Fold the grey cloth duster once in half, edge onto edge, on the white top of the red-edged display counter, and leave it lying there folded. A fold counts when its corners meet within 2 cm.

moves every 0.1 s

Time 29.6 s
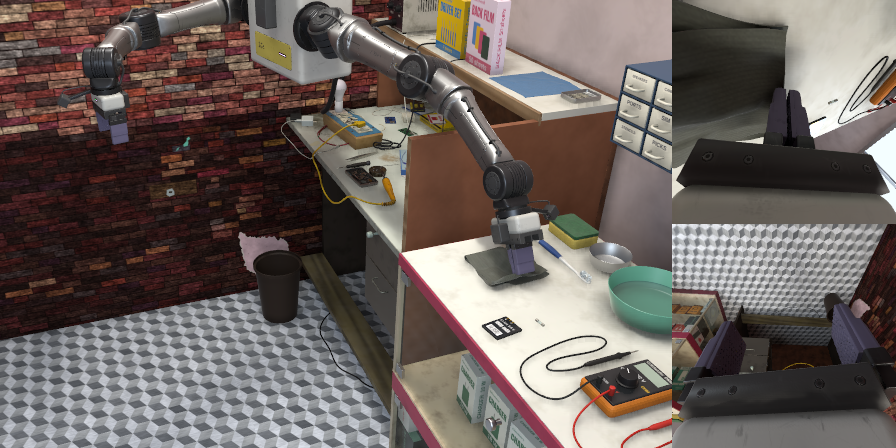C529 R362655652500600500443500582094e364609733 L594680535518587454532451419002e551610624

L499502502501500501500
L498504504502500501500
L499504503
L500501501501500500500
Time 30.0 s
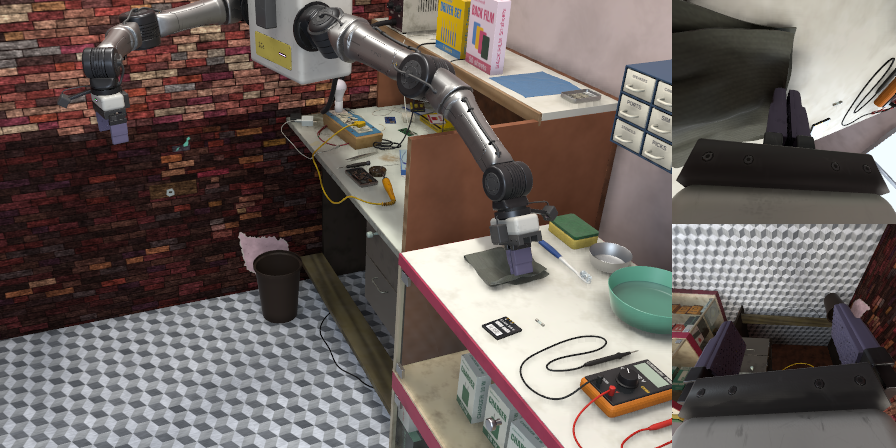C529 R362655652500600500443500582094e364609733 L594681537517588456532452418002e551610624

L500500500
hold
hold
L500500500500500500514
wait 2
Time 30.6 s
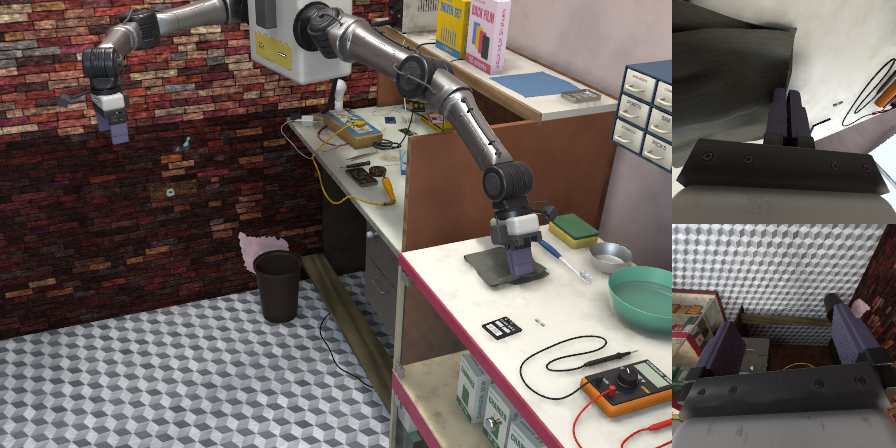C529 R362655652500600500443500582094e364609733 L594681537517588456532453418002e550610624

hold
hold
hold
L500499501
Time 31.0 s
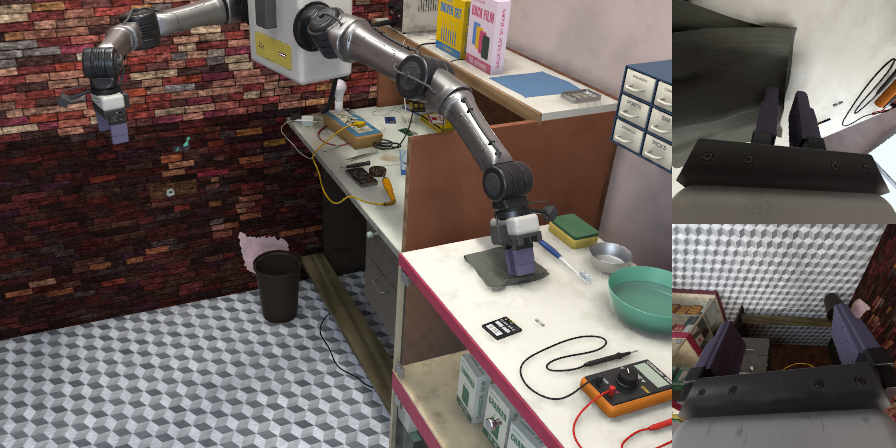C529 R362655652500600500443500582094e364609733 L594681537517588456532453418016e550610624

L500492503
L498483505
L497477507501501501511
L493476510505504503500
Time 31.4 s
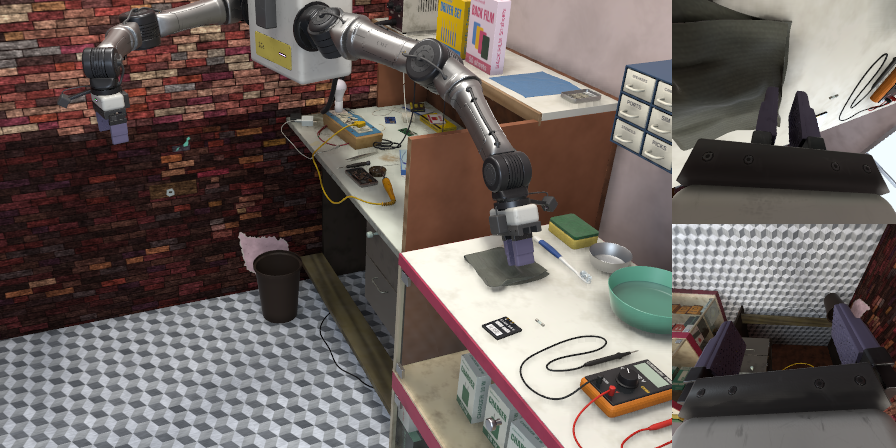C529 R362655652500600500443500582094e364609733 L593676538517588456532453418016e557603629

L489477514508507505528
L485479517511509507500
L484481518513510508540
L484482519514511508537
